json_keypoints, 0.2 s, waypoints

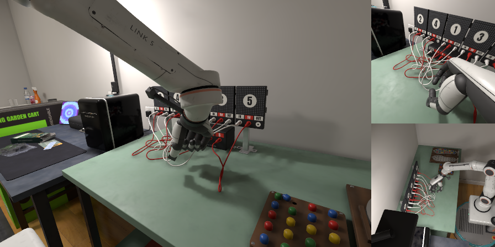R 543 -29 832, -12 40 -91, 96 29 0, 4, tips 24 49 155, 25 86 156, 9 61 106, -14 57 94, -30 55 84. Base. Camera 131 -386 1097, 77 58 -28, 59 -81 -6
{"arm": {"points": [557.4, -76.5, 941.5, 531.9, -32.5, 832.2, 554.7, -25.6, 832.2], "thumb": [24.1, 48.8, 154.7], "index": [25.2, 86.3, 156.5], "middle": [9.0, 61.5, 105.5], "ring": [-14.0, 57.1, 93.8], "little": [-30.3, 55.3, 84.4]}, "base": [0.0, 0.0, 0.000]}

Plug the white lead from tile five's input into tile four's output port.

{"arm": {"points": [568.3, -64.7, 919.3, 538.4, -23.5, 810.0, 560.4, -14.2, 810.1], "thumb": [24.8, 48.8, 154.0], "index": [25.6, 85.4, 156.4], "middle": [8.3, 61.8, 105.2], "ring": [-14.2, 57.9, 93.2], "little": [-29.9, 55.4, 84.4]}, "base": [0.1, 0.0, 0.000]}
